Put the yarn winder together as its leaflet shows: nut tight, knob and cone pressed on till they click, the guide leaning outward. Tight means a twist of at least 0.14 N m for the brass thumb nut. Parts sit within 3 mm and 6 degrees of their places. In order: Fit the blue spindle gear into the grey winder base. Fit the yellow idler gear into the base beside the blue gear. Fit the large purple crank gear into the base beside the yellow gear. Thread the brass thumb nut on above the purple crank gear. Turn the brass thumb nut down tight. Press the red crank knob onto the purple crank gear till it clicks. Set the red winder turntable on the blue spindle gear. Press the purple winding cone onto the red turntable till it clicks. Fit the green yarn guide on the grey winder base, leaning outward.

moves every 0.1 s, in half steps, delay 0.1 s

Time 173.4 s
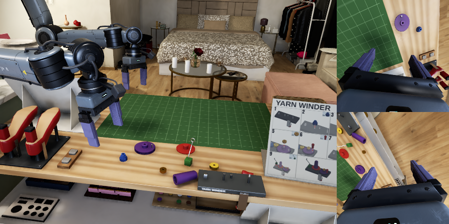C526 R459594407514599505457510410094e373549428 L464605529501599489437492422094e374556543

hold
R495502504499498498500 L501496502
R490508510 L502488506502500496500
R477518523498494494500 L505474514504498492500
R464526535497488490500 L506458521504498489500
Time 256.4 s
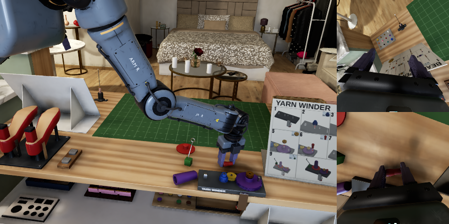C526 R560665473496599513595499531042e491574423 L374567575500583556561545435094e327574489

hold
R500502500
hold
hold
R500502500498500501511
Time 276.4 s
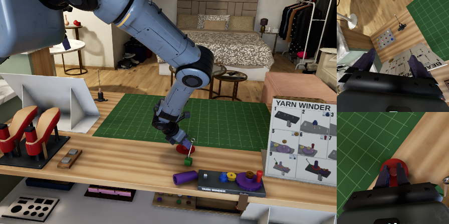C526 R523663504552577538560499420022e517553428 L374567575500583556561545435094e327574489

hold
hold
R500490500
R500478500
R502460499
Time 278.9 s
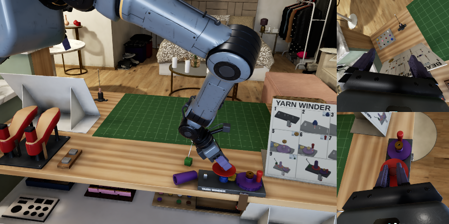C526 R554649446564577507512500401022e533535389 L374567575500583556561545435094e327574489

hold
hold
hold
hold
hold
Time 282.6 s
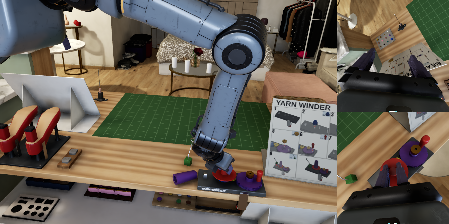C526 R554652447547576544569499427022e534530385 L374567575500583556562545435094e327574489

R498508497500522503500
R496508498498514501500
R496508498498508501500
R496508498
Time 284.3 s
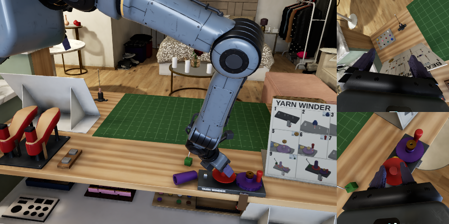C526 R553652446552577536557500418046e535529385 L374567575500583556561545435094e327574489

R484472502493502513500
R475482504489502521500
R468494504485504527500
R465502504482504529500
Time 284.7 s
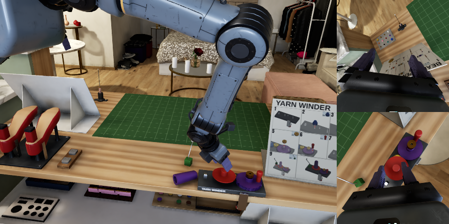C526 R549646447543585530556501417046e536523383 L374567575500583556562545435094e327574489

R464504502480504530500
R461504502481504532500
R461504502481504532500
R461506502480504533500e503506538
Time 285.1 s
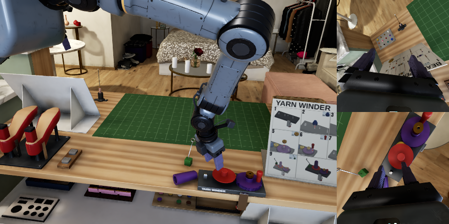C526 R540647447522596517553503415046e537523387 L374567575500583556561545435094e327574489

R462504503480506533500
R464502505480506530500
R461504502480504530500
R461506502481504532500
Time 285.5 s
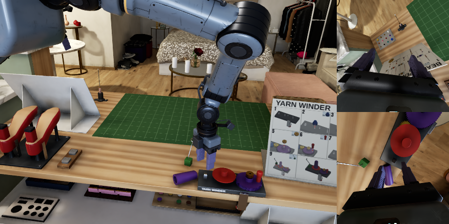C526 R532648448499600502549502413046e537525395 L374567575500583556561545435094e327574489

R465506504481504532500
R470508503481504532500
R468512501480504530500
R470514500482504529500
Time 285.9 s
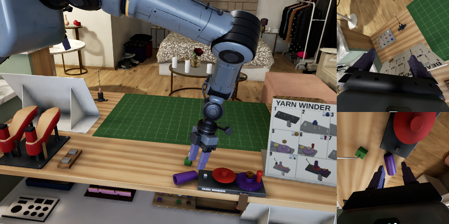C526 R525649448474596489545502411046e535531406 L374567575500583556561545435094e327574489

R474512502485504527500
R481508502487502523500
R488506501491502514500
R493504500495502506500
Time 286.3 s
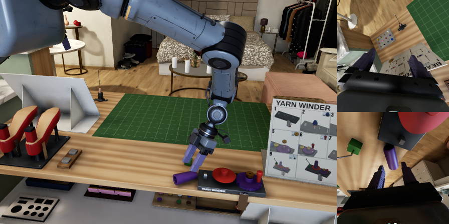C526 R519652449456588480543500410046e531537416 L374567575500583556561545435094e327574489

R496502498
hold
hold
hold
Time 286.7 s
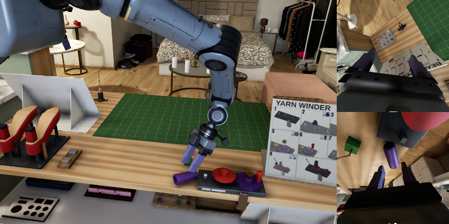C526 R519652449455587479542500409046e531538417 L374567575500583556561545435094e327574489

hold
R502512499
R503526500500498500500
R501542502
R502552503
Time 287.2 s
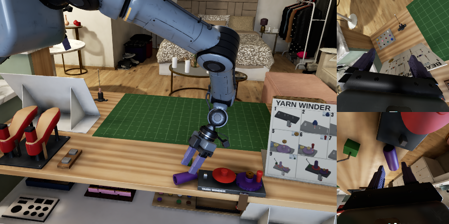C526 R519656449455586478543500410046e528541421 L374567575500583556562545435094e327574489

R503546500
R502530499500498500460
R503514500500498500460
R501506502500500500460
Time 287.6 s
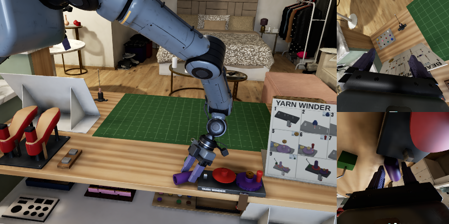C526 R519664449455586478544500410046e523547426 L374567575500583556561545435094e327574489

hold
R499500498500500500460
R500500500500500500490
R500500500500500500490
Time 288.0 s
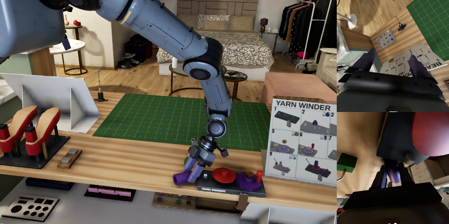C526 R519665449455586478543500410035e523547426 L374567575500583556561545435094e327574489

R500500500500500500490
R500500500
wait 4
R500492500
R500482500
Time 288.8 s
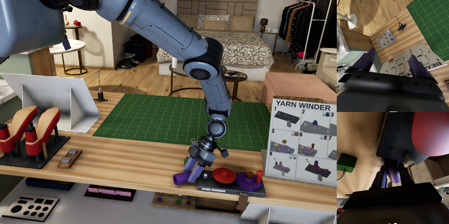C526 R519664449454586478543500410035e523546426 L374567575500583556561545435094e327574489

R503468500502500499500
R504458499502502496500
R512456499504502489500
R516460498505502484500
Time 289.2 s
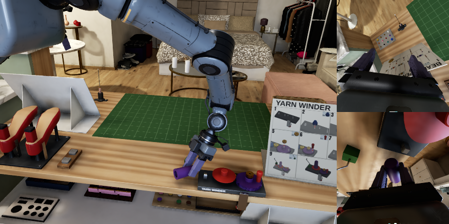C526 R521656449458589480543500410035e530539417 L374567575500583556561545435094e327574489

R520470497506504475500
R526480498510506470500
R529484498511506469500
R529484498512506466500
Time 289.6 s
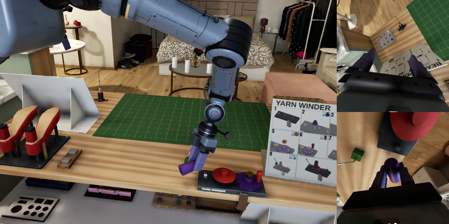C526 R526651448478597487539496408035e535532405 L374567575500583556561545435094e327574489

R527482499511506464500
R527482499511506464500
R529482498512506466500
R528480497510506467500
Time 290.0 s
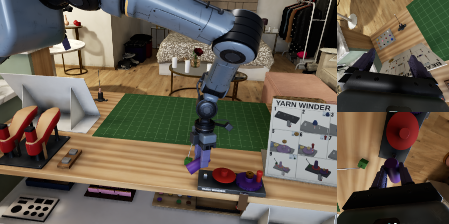C526 R532647448505600495533494406035e537527397 L374567575500583556561545435094e327574489

R526478498510504467500
R524478499511504464500
R526476498511506464500
R526476498510506467500
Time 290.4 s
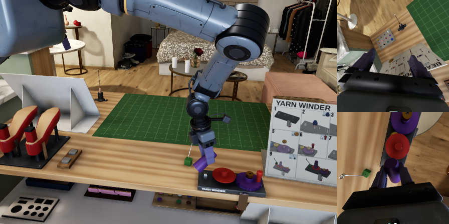C526 R538641448531595502527493404035e537524392 L374567575500583556561545435094e327574489

R526476498510506467500
R525476496511506464500
R525478496511506464500
R526482498511504464500
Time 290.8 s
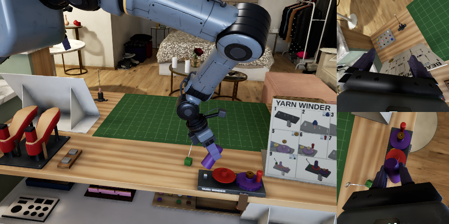C526 R544636447555583507521494402035e537525391 L374567575500583556561545435094e327574489

R524490499512504466500e498508511
R523498497512506466500e500510523
R526502498511506464500e499514538
R524506495509506466500
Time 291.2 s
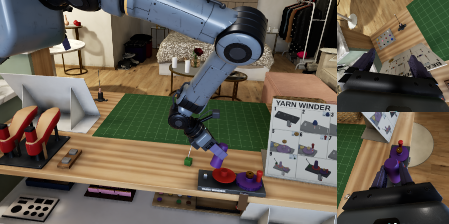C526 R549635446575565510516497401035e537527395 L374567575500583556561545435094e327575489

R522506496510504470500
R519504498509504476500
R513502500505502481500
R506504498502502489500
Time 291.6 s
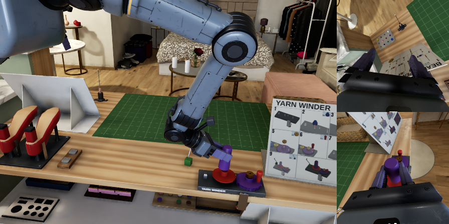C526 R554636445587548511513500401035e536531406 L374567575500582557561545435094e327575489

hold
hold
hold
hold
R500500500502500499500
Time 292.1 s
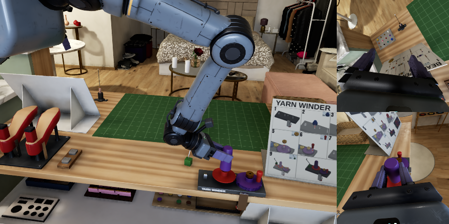C526 R554636445588547510512499401035e535532407 L374567575500583556561545435094e327575489

hold
hold
hold
hold
hold
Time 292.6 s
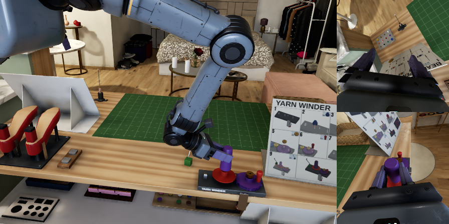C526 R554637445588546510512500401035e535532407 L374567575500583556561545435094e327575489

hold
R500504500498500501500
R499508498
R497510500
R498510501498500501500
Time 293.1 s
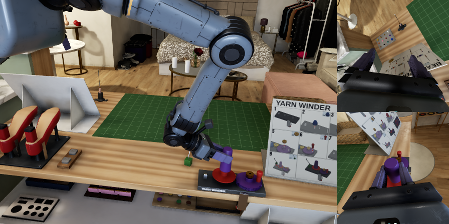C526 R554638445588547510512499401035e535533407 L374567575500583556561545435094e327575489

R500508500
R502510499
R500510500
R498510501
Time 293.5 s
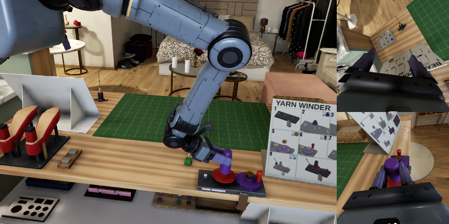C526 R554640445588547510512499401035e534534408 L374567575500583556561545435094e327575489

R500510500
R500510500
R500510500
R501510502
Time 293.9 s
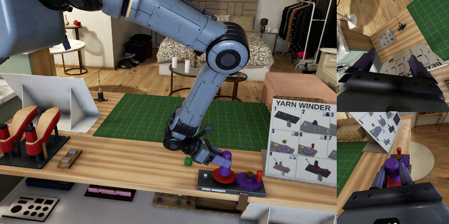C526 R554642445588547510512499401035e533536408 L374567575500583556561545435094e327575489

hold
hold
R499500498
hold
hold
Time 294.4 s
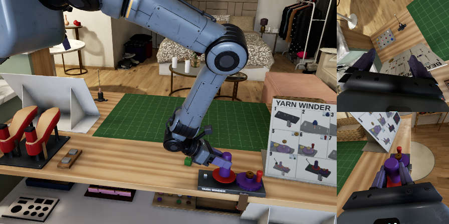C526 R554643445588547510512499401035e533537409 L374567575500583556561545435094e327575489

R500502500
R500506500
R499506498
R496508498
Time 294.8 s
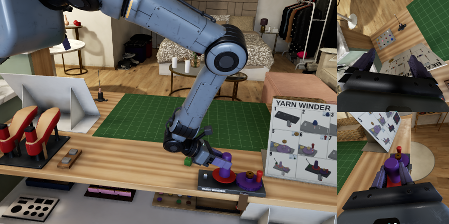C526 R554644445588547510512499401035e533537409 L375567575500583556562545435094e327575489

R495510496
R494512495
R491514494
R490516493
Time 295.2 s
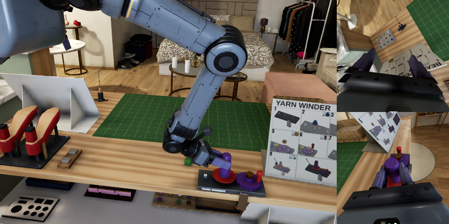C526 R554644445589545510511499401035e532538410 L375567575500582557562545435094e327575489

hold
hold
R495508496
R499504498498498504511
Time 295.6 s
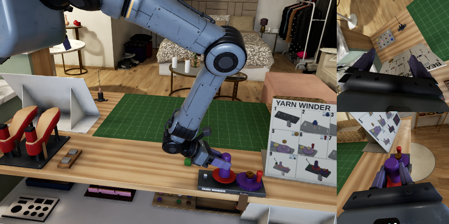C526 R553644445588546510512499401035e532538410 L375567575500583557562545435094e327575489

R499502498
hold
hold
hold
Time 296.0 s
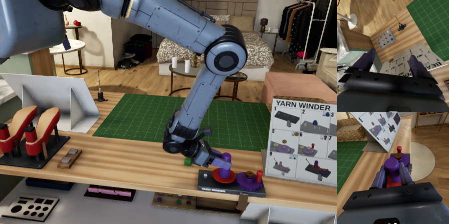C526 R553644445588547511512499401043e532537410 L374567575500583556561545435094e327575489

hold
hold
R496494501
R487490500
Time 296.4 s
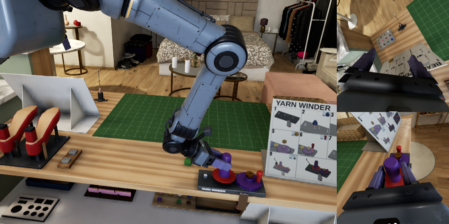C526 R553644445588547510512499401046e533537409 L374567575500583556561545435094e327575489

R478480497
R469472496
R459464496
R454458492
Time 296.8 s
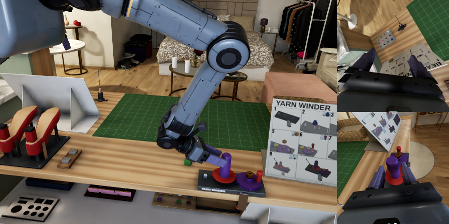C526 R546638444588547510512499401046e534534408 L374567575500583556561545435094e327575489

R455460494
R462466496500500500506
R472476496
R483486498
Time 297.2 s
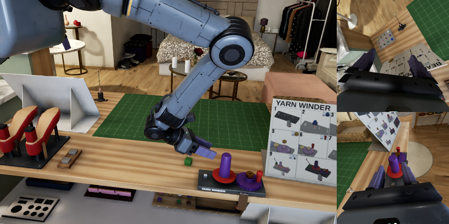C526 R537630443587547511512499401052e535532406 L374567575500583556561545435094e327575489

R492492499
hold
hold
hold
hold
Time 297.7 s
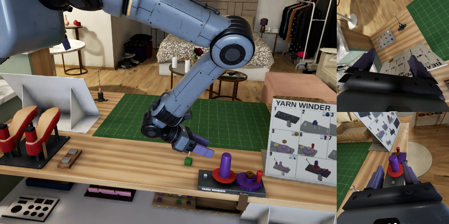C526 R536629443588547510512499401052e535532406 L374567575500583556561545435094e327575489

hold
R500502503
R498502514
R492502536504502499500
R486504561508504497500
R478506580509504498500e477538535
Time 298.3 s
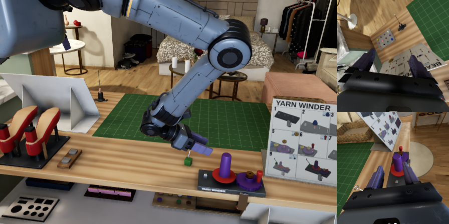C526 R535630451588546510511502401052e533536408 L374567575500583556562545435094e327575489

R469508591510508500500e470546543
R463508596511514502500e460556543
R452510592509518506500
R446514581507522510500
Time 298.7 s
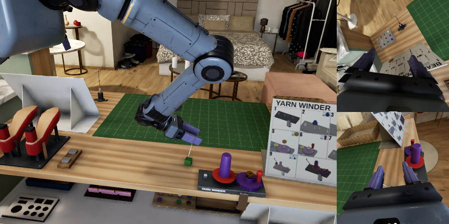C526 R527631472588547505500509400052e525548417 L374567575500582557561545435094e327574489

R444518565505526514500e439564532
R444522548502528516500e436560528
R445526530499530518500e435556520
R448528512496530521500e438550512
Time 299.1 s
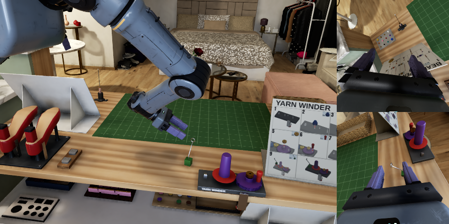C526 R515636483581557486477509403052e510562423 L374567575500583556561545435094e327575489

R453528501494526522500e445540507
R461526495495522519500e454530502
R471520492495516514500e466522501
R482512493497510510500e480512500
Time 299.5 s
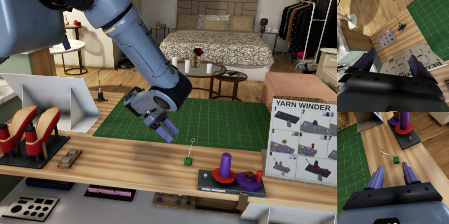C526 R506642482568567471460501408052e500569424 L374567575500583557561545435094e327574489

R493504498e493504500
Re498502501
hold
hold
R506506498
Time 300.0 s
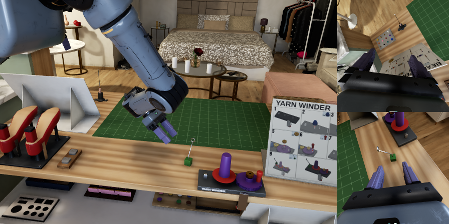C526 R505643482566568469458500409052e499570424 L374567575500583556561545435094e327575489

R512512496
R522522489
R530530487
R533532485
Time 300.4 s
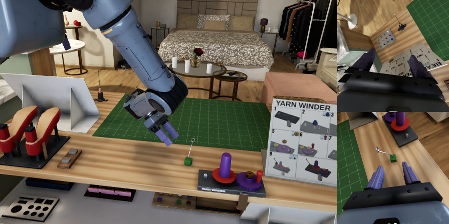C526 R508646480566568469458500409052e498571422 L374567575500583556561545435094e327575489

R532532486
R524524489499500498500
R514514495
R504506499
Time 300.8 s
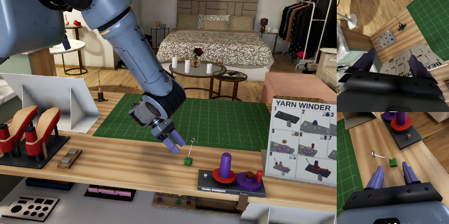C526 R515652477567568469458499409052e497573420 L374567575500583556562545435094e327575489

R502502499
hold
hold
hold
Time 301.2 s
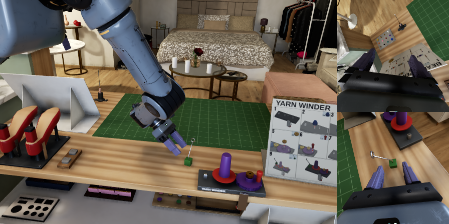C526 R515653477567568469458500409052e497573420 L374567575500583556561545435094e327575489

R504504499
R510512497
R518520491
R526526488503500500500
R532530486
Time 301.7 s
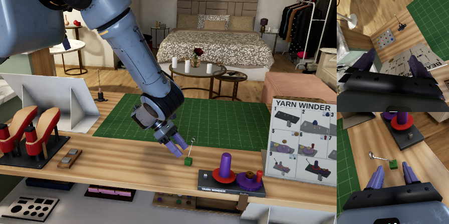C526 R518656476567568469458500409052e495574419 L374567575500583556561545435094e327575489

R530530487
R521522491
R511512494500498500460
R506504498500498500460
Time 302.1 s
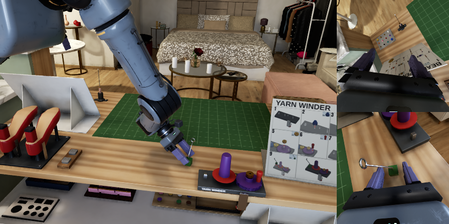C526 R524662474567568469458500409052e494575417 L374567575500583556561545435094e327575489

R503502500500500500460
R501502502
hold
R500500500501500502460
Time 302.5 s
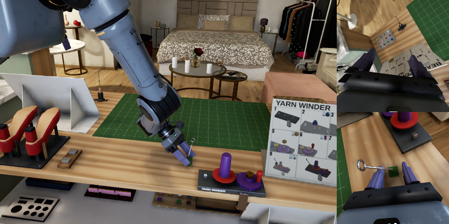C526 R524662473567568470458500409035e493575418 L374567575500583556561545435094e327575489

R500500500501500502472
hold
hold
hold
hold
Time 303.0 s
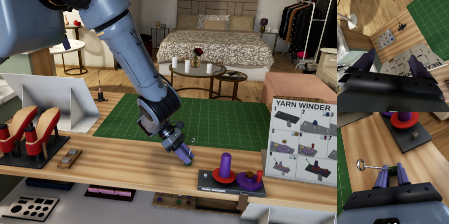C526 R524662473566569470458501409025e493575417 L374567575500583556561545435094e327575489

R500490500
R500480500
R502468499499498498500
R503458498499494498500
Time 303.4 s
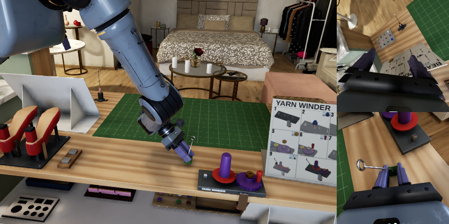C526 R524658473567568470459501409025e497573416 L374567575500583556561545435094e327575489

R506456495500488500500
R510464490500480500500
R512480483500472500500
R512490483500466500500
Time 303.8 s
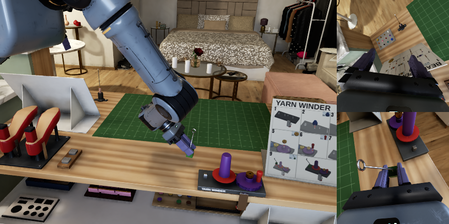C526 R526650471570568481473501404025e507568408 L374567575500583556561545435094e327575489

R513494485500462500500
R513494485500462500500
R513494485500464500500
R513494485500464500500
